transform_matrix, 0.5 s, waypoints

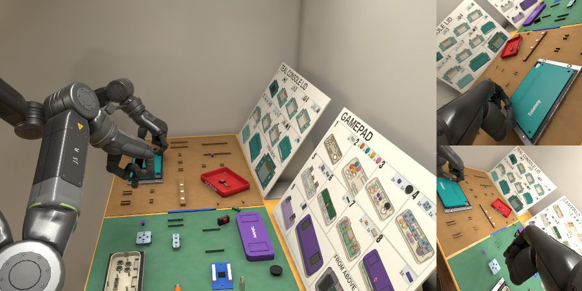R 376 -148 131, 0 0 -100, 98 22 0, 0, tips 21 44 80, 17 47 124, 6 43 74, -10 40 66, -22 38 60. L 496 220 18, 0 0 -100, -80 60 0, 0, tips 18 -35 107, 19 -54 108, 6 -45 63, -10 -43 56, -22 -42 51. Base. Camera 279 -889 538, 33 85 -41, 93 -36 -1
right matrix: -0.217 0.976 -0.002 0.376 0.976 0.217 0.001 -0.148 0.001 -0.001 -1.000 0.131; gripper: 0.000; thumb: 0.021 0.044 0.080; index: 0.017 0.047 0.124; middle: 0.006 0.043 0.074; ring: -0.010 0.040 0.066; little: -0.022 0.038 0.060
left matrix: -0.604 -0.797 0.002 0.496 -0.797 0.604 0.000 0.220 -0.002 -0.002 -1.000 0.018; gripper: 0.000; thumb: 0.018 -0.035 0.107; index: 0.019 -0.054 0.108; middle: 0.006 -0.045 0.063; ring: -0.010 -0.043 0.056; little: -0.022 -0.042 0.051
base: 0.000 0.000 0.000

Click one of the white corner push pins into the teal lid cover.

right matrix: -0.217 0.976 -0.001 0.376 0.976 0.217 0.000 -0.148 0.000 -0.001 -1.000 0.131; thumb: 0.022 0.045 0.080; index: 0.018 0.047 0.124; middle: 0.007 0.043 0.074
left matrix: -0.604 -0.797 0.000 0.495 -0.797 0.604 0.001 0.220 -0.001 0.001 -1.000 0.016; gripper: 0.004; thumb: 0.018 -0.032 0.106; index: 0.018 -0.057 0.108
